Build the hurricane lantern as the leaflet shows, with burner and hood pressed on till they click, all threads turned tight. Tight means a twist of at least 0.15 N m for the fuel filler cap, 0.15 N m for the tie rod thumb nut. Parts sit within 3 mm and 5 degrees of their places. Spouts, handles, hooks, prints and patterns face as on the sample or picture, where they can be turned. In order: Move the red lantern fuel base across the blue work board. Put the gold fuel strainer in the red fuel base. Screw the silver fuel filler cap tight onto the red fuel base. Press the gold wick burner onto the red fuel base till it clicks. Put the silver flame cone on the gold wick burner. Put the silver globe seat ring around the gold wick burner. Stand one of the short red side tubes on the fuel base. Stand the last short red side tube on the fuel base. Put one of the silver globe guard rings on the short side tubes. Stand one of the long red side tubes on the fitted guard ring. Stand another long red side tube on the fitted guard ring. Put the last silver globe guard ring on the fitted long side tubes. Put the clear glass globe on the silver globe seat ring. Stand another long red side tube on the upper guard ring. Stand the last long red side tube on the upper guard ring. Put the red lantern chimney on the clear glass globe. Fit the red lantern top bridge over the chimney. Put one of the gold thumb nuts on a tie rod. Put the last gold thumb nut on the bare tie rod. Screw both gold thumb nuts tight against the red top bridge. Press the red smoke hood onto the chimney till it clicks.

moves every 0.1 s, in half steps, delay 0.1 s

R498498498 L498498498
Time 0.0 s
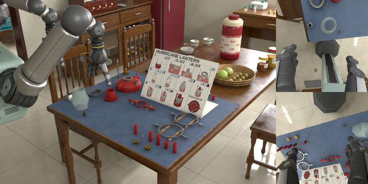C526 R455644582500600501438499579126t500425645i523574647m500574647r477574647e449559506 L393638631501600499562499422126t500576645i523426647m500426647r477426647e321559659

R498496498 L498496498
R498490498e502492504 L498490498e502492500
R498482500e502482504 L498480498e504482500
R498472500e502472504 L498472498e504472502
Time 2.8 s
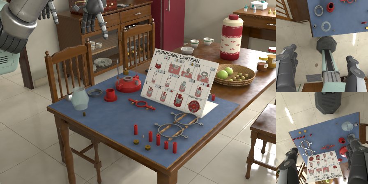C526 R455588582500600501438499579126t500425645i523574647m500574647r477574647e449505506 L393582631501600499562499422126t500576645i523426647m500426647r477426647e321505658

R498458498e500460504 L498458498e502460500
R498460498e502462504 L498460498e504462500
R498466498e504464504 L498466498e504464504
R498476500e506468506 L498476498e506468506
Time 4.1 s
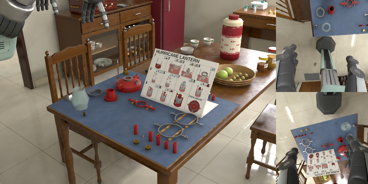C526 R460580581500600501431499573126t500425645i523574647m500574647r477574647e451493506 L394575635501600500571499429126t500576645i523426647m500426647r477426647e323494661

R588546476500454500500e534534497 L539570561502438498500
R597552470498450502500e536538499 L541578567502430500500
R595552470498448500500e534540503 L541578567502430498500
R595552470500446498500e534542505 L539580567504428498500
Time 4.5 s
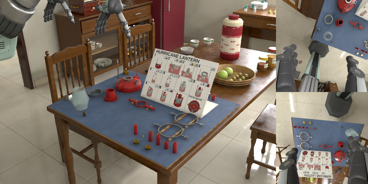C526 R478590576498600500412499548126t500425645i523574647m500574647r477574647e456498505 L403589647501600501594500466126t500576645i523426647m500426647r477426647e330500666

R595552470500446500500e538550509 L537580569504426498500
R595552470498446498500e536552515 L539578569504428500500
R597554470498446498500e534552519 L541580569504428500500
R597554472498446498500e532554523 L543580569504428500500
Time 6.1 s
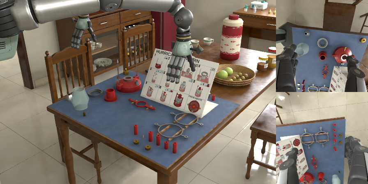C526 R549630555504600498431501427126t500425645i523574647m500574647r477574647e474544530 L424630683496600504563500578126t500576645i523426647m500426647r477426647e358529673

hold
hold
hold
R492498498
R488498498
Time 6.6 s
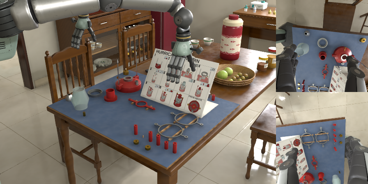C526 R549630555504600497431501427126t500425645i523574647m500574647r477574647e474544530 L424630683496600504563500578126t500576645i523426647m500426647r477426647e358529673

R488496496 L496496498
hold
hold
L496500500
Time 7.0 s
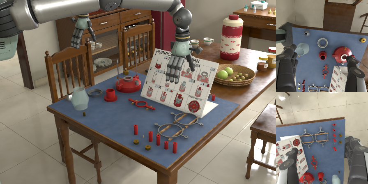C526 R548629555504600498431501427126t500425645i523574647m500574647r477574647e474543528 L424629682496600504563500578126t500576645i523426647m500426647r477426647e358529673

R492498502
R484496518498498496500 L478504492496498496500
R473492539496496492500 L456510481492496490500
R459486569496494486500e496488508 L427516469488494482500
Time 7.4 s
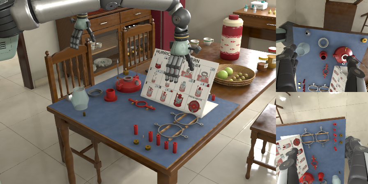C526 R546629559507600496433502426126t500425645i523574647m500574647r477574647e474541527 L420631680499600501562500579126t500576645i523426647m500426647r477426647e351530677

R448480593496494480500e494488518 L405522460484492476500e361544553
R444478605494492478500 L393526456481490474500
R444480607494492478500 L395528454481490474500
R446484609494492478500 L405526454482492476500
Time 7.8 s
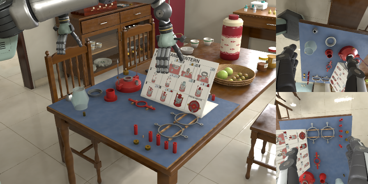C526 R537625578520598494437508423126t500425645i523574647m500574647r477574647e473537529 L402636672516598490557499582126t500576645i523426647m500426647r477426647e325537685

R450484607494490478500 L419522460486494480500
R456484595496490482500 L439516469488494484500
R460486583498492484500 L456512475492496488500
R471490561498494486500 L476506484496498494500
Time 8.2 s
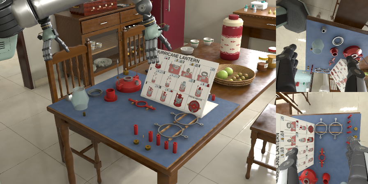C526 R527622601535593492444514419126t500425645i523574647m500574647r477574647e467535543 L386641665531593482552499585126t500576645i523426647m500426647r477426647e295548684

R479494542498496490500
R490496520 L500498496
R496498504
hold
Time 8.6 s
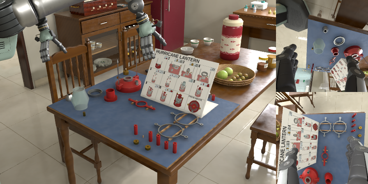C526 R523621610541591491447516417126t500425645i523574647m500574647r477574647e462535552 L384641664533593481552499585126t500576645i523426647m500426647r477426647e290550682

hold
hold
hold
R500500496
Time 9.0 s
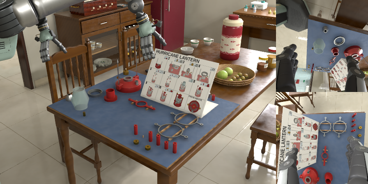C526 R523621610541591492447516417126t500425645i523574647m500574647r477574647e462535552 L384641664533593481552499585126t500576645i523426647m500426647r477426647e290551682

R504500494
hold
R502498494
hold
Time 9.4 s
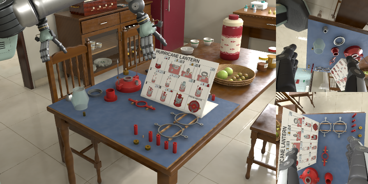C526 R524621610541591492447516417126t500425645i523574647m500574647r477574647e462535552 L384641664533593481552499585126t500576645i523426647m500426647r477426647e290550682

L498498498
hold
B504497502
B512492505
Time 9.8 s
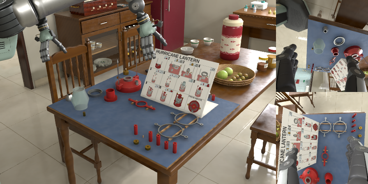C526 R524621610541591492447516417126t500425645i523574647m500574647r477574647e462536552 L384641664533593481552499585126t500576645i523426647m500426647r477426647e290551682

B520486508
R508506496500500500500 B527481511
B535476513
B541472516
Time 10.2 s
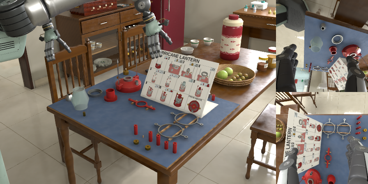C526 R534621616542591493449517415126t500425645i523574647m500574647r477574647e472536556 L392641666533593482549499587126t500576645i523426647m500426647r477426647e297550682

B544470518
B548467519
B550466520
B550467520
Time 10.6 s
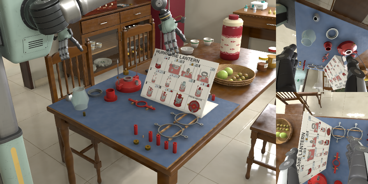C526 R554621628542591495454517413126t500425645i523574647m500574647r477574647e495536564 L410641670534593484544499590126t500576645i523426647m500426647r477426647e313550681

B549467519
B547468519
R496496496 B544470518
B539474515
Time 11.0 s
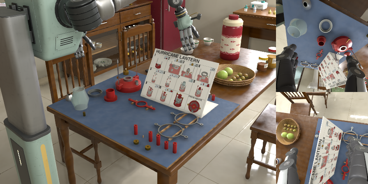C526 R577621645542591498460516410126t500425645i523574647m500574647r477574647e525535578 L431641677535593486538499592126t500576645i523426647m500426647r477426647e334551681

B534477513
B526482511
B519487508
B511492504
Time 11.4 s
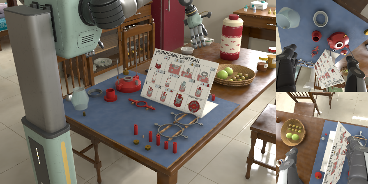C526 R589621654542591499463516409126t500425645i523574647m500574647r477574647e538535585 L441641681535593488535499594126t500576645i523426647m500426647r477426647e344551682

hold
hold
hold
hold
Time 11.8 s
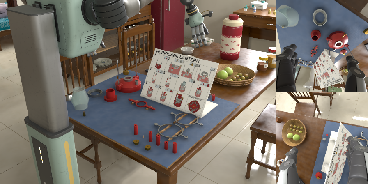C526 R589620654542591500463517409126t500425645i523574647m500574647r477574647e540535586 L441641681536593488535499594126t500576645i523426647m500426647r477426647e345551682

hold
hold
hold
hold
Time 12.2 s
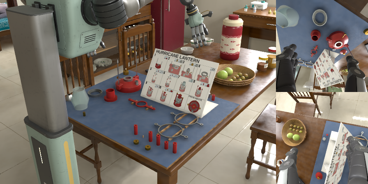C526 R589621655542591499463516409126t500425645i523574647m500574647r477574647e539536586 L442642682535593488535499594126t500576645i523426647m500426647r477426647e346550682

hold
hold
R507502472500508504500t500502500i500497500m500497500r500498500
R517506446502516510500t500506500i500494500m500494500r500494500
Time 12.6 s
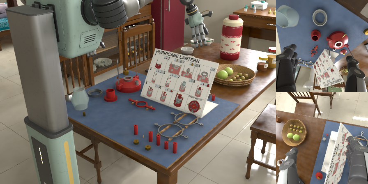C526 R589621652541591498461516409126t500425645i523573647m500573647r477573647e540535585 L441641682536593488535499594126t500576645i523426647m500426647r477426647e345551682

R526508420504526514500t500509500i500491500m500491500r500491500
R532510399504532518500t500510500i500490500m500490500r500490500
R534512387504536520500t500510500i500490500m500490500r500490500
R532512385506536520500t500508499i500490499m500490499r500490499
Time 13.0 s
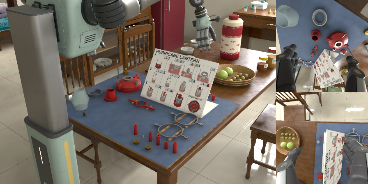C526 R595623636530595494443513419110t500435646i523562647m500562647r477562647e548535575 L441641681535593488535499594126t500576645i523426647m500426647r477426647e345550682

R532510387508536520500t500506499i500490499m500490499r500489499
R534512385510536520500t500506500i500489500m500489500r500489500
R532512389510534520500t500507500i500489500m500489500r500489500
R532512387510534518500t500508500i500489500m500489500r500489500
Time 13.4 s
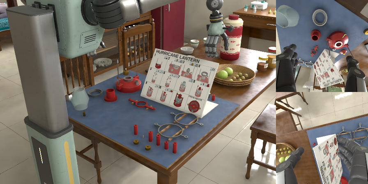C526 R602626611514599494421507439090t500442645i523549646m500549646r477549646e558537555 L441641681536593488535499594126t500576645i523426647m500426647r477426647e345551682

R528512399510530516500t500509500i500488500m500488500r500489500
R522508416508526512500t500509499i500490500m500490500r500490500
R515506438506520508500t500510499i500495500m500495500r500495500e505504458
R511504456506514506500t500510500i500496500m500496500r500496500
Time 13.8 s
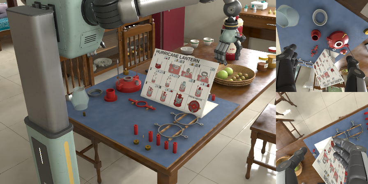C526 R608629589502600500409501459065t500453645i523536646m500536646r477536646e563540533 L442641681535593488535499594126t500576645i523426647m500426647r477426647e345550682

R502500480t500510500i500498500m500498500
Rt500504500i500497500m500497500r500497500
Rt500516498i500490499m500490499r500490499
R498498498t500502500i500499500m500499500r500499500
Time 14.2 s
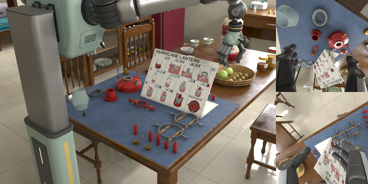C526 R608629587500600501408501461055t500461645i523534647m500534647r477534647e563541530 L441641681535593488535499594126t500576645i523426647m500426647r477426647e346550682

Rt500504500i500501500m500501500r500499500 B500500501
Rt500498501i500505501m500505501r500504501 B501497508
Ri500503500m500503500r500503500 B503491522
B506485538
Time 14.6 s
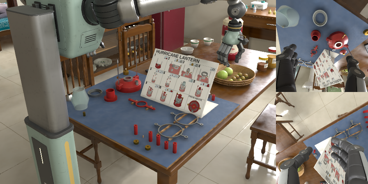C526 R609629592500600501409501459051t500465645i523533647m500533647r477533647e565541534 L439641681536593489532499595126t500576645i523426647m500426647r477426647e343550679

B508480550
B509476559
B510474565
B511473568
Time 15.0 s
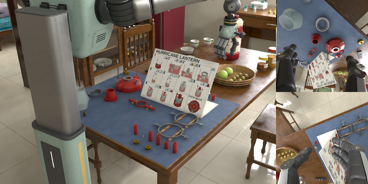C526 R610629617500600501416501445052t500464645i523534646m500534646r477534646e574541550 L429641680537593494518499598126t500576645i523426647m500426647r477426647e336550666

B511473568
B509476562
B508479555
B507483543
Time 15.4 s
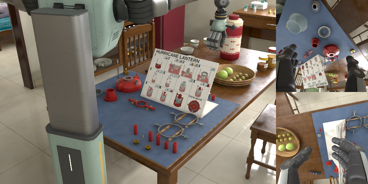C526 R605629652500600501430500428052t500464645i523534646m500534646r477534646e584541583 L414641674537593502496499600126t500576645i523426647m500426647r477426647e325550638

B504489528
B501495513
hold
hold
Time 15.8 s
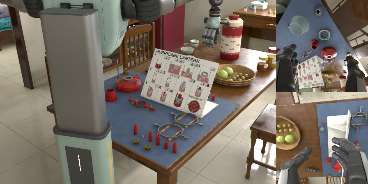C526 R603629660500600501434500425052t500464645i523534646m500534646r477534646e586541590 L411641673537593504491499600126t500576645i523426647m500426647r477426647e324550631

hold
hold
hold
hold
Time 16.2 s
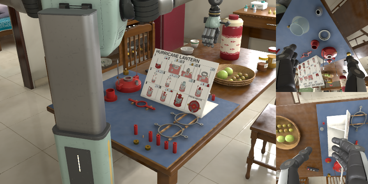C526 R602629660500600501434501425052t500464645i523534646m500534646r477534646e586541590 L411641673537593504491499600126t500576645i523426647m500426647r477426647e324550631

hold
hold
hold
R498522498 L522502506500506504500t500499500i500501500m500501500r500501500
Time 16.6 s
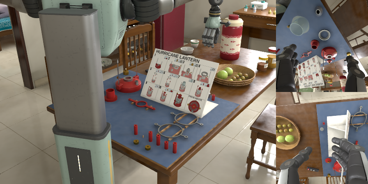C526 R602629660500600501434501425052t500464645i523534646m500534646r477534646e586541590 L411641673537593504491499600126t500576645i523426647m500426647r477426647e324550631

R498548498 L548504519500514508500t500495500i500505500m500505500r500505500
R502578500 L575506532500522510500t500492500i500508500m500508500r500508500
R504596500 L595508538500528514500t500490500i500510500m500510500r500510500
R502608498 L607510540502532516500t500490500i500510500m500510500r500510500e644474605
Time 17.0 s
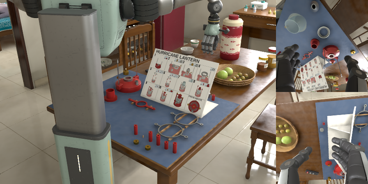C526 R602642660500600501434500425052t500464645i523534646m500534646r477534646e586545591 L423643678532595500503499600119t500569645i523433647m500433647r477433647e335547644

R500610498 L611510540504532516500t500491500i500510500m500510500r500510500e652476589
R500608496 L607510538504530516500t500493500i500510500m500510500r500510500e653482569
R498606496 L605510538504530516500t500494500i500504500m500504500r500504500
R496604498 L605508538506532514500t500494500i500504500m500504500r500504500
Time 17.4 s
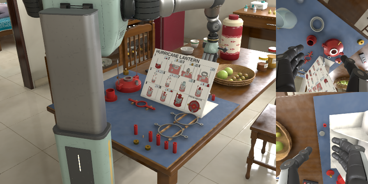C526 R603670661500600500434500425052t500464645i523534646m500534646r477534646e583561597 L450646688516599495530500595095t500559646i523446647m500446647r477446647e376541666

R496604498 L607510540508532514500i500499500m500499500r500499500
R498592498 L601510540508530514500t500494501i500506500m500506500r500506500
R496578498 L597510536508530512500t500502499i500501500m500501500r500501500
R498554498 L579506530508524510500t500500499i500503500m500503500r500503500
